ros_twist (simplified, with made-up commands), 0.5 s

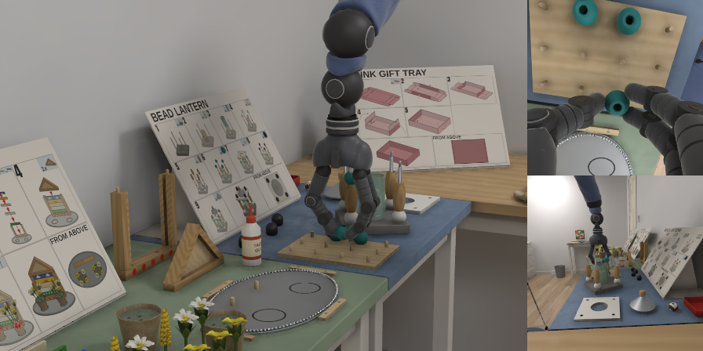R 600 -387 68, 0 0 -100, -93 36 0, 19, tips 0 -22 176, 15 20 178, -15 20 178. Base. Camera 729 1198 538, 1 -97 -23, -100 -1 -2

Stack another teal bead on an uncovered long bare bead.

twist: {linear: {x: -0.068, y: -0.147, z: 0.137}, angular: {x: 0.00, y: -0.01, z: 0.02}}
gripper: {position: 0.004}
thumb: {thumb_x: 0.000, thumb_y: 0.004, thumb_z: -0.001}
index: {index_x: 0.000, index_y: -0.005, index_z: -0.001}
middle: {middle_x: 0.000, middle_y: -0.005, middle_z: -0.001}
cmd_vel: {linear: {x: 0.000, y: 0.000}, angular: {z: 0.000}}
